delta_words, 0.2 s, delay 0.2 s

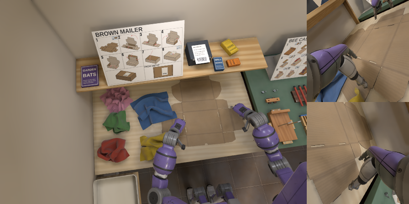R 542 1171 318, 31 95 10, -58 11 81, 62, tips 14 -6 124, 16 100 126, 6 43 75, -10 40 66. L 156 1168 222, 4 99 10, -51 11 -85, 62, tips 15 6 125, 15 -99 126, 6 -43 75, -10 -40 66. Base. Camera 1216, -1 95 32, 100 1 0

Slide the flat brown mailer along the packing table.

R right 1 down 23 away 12 tipaway 1 cw 3 tipright 4t500500500i500501500m500500500r500500500 L left 8 down 22 near 22 tipaway 2 cw 7 tipright 2t500501500m500500500r500500500 B500500500
